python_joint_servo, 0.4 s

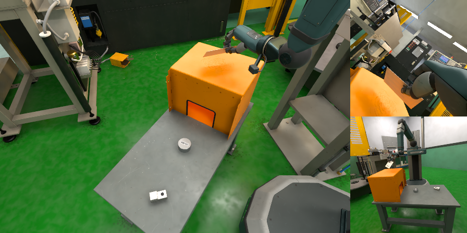R joints 27 47 125 -70 0, 585 -247 346, 59 -29 -75, 67 -34 66, 0, tips 16 39 124, 20 52 123, 6 50 121. Torso joints 487. Camera 402 385 722, 36 -54 -76, -85 -52 -4
arm.servo_j([0.465, 0.816, 2.188, -1.224, 0.003])
arm.gripper.move(0.000)
arm.move_thumb(0.016, 0.039, 0.124)
arm.move_index(0.020, 0.052, 0.123)
arm.move_middle(0.006, 0.050, 0.121)
torso.move(0.487)

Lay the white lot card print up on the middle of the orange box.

arm.servo_j([0.490, 1.021, 2.048, -1.352, -0.002])
arm.move_thumb(0.014, 0.056, 0.118)
arm.move_index(0.020, 0.044, 0.119)
arm.move_middle(0.005, 0.043, 0.117)
